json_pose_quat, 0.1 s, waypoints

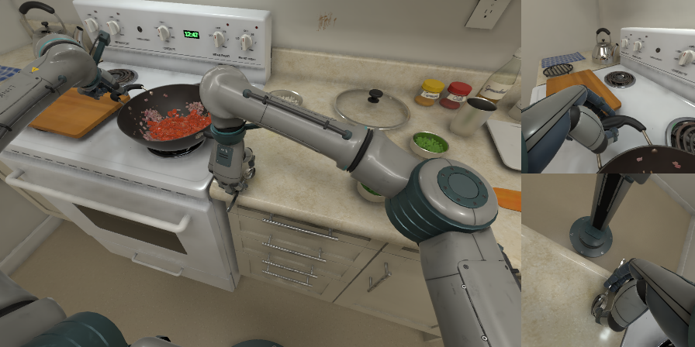R 471 150 28, 56 -12 -82, -80 16 -57, 40, tips 15 20 122, 21 75 123, 4 75 123, -12 75 120, -27 77 107. L 621 576 102, 56 -15 -81, -25 -97 0, 19, tips 15 -32 121, 25 -66 123, 5 -65 123, -8 -28 65, -17 -31 57. Camera 126 21 445, 64 17 -75, 26 -96 0
{"right": {"position": [0.471, 0.150, 0.028], "rotation": [0.188, -0.605, 0.737, -0.234], "gripper": 0.040, "thumb": [0.015, 0.020, 0.122], "index": [0.021, 0.075, 0.123], "middle": [0.004, 0.075, 0.123], "ring": [-0.012, 0.075, 0.120], "little": [-0.027, 0.077, 0.107]}, "left": {"position": [0.621, 0.576, 0.102], "rotation": [0.040, 0.945, -0.117, 0.304], "gripper": 0.019, "thumb": [0.015, -0.032, 0.121], "index": [0.025, -0.066, 0.123], "middle": [0.005, -0.065, 0.123], "ring": [-0.008, -0.028, 0.065], "little": [-0.017, -0.031, 0.057]}}

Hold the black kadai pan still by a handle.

{"right": {"position": [0.469, 0.151, 0.028], "rotation": [0.188, -0.605, 0.738, -0.234], "gripper": 0.044, "index": [0.021, 0.080, 0.122], "middle": [0.004, 0.077, 0.123], "little": [-0.028, 0.077, 0.107]}, "left": {"position": [0.621, 0.575, 0.103], "rotation": [0.038, 0.945, -0.118, 0.303], "gripper": 0.004, "thumb": [0.016, -0.059, 0.108], "index": [0.021, -0.045, 0.117], "middle": [0.005, -0.048, 0.115], "ring": [-0.008, -0.029, 0.065], "little": [-0.016, -0.031, 0.057]}}
